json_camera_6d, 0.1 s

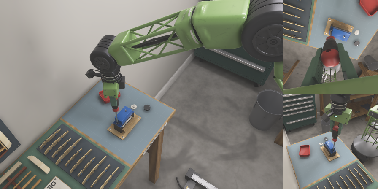R -103 25 996, 0 62 78, 4 -78 62, 31. Base. Camera 1886, -1 -62 -79
{"arm": {"position": [-0.103, 0.025, 0.996], "rotation": [-0.999, -0.028, 0.024, 0.036, -0.784, 0.619], "gripper": 0.031}, "base": [0.000, 0.000, 0.000]}

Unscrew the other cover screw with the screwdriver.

{"arm": {"position": [-0.103, 0.026, 0.999], "rotation": [-0.949, 0.250, -0.193, -0.316, -0.748, 0.584], "gripper": 0.000}, "base": [0.000, 0.000, 0.000]}
